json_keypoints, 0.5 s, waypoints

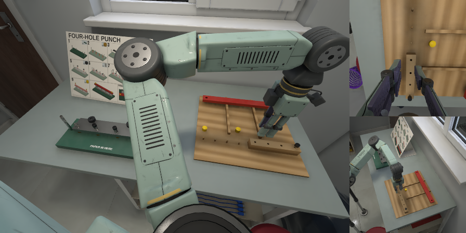R 627 -93 130, -1 1 -100, 96 29 -1, 27. Base. Camera 228 35 505, 62 30 -73, 43 -90 0
{"arm": {"points": [628.6, -93.7, 250.4, 605.0, -99.5, 130.6, 649.6, -86.0, 130.2]}, "base": [0.0, 0.0, 0.000]}

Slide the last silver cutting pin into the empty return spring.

{"arm": {"points": [674.1, -218.1, 220.3, 651.3, -224.4, 100.4, 695.9, -210.9, 100.3]}, "base": [-0.2, 0.0, 0.000]}
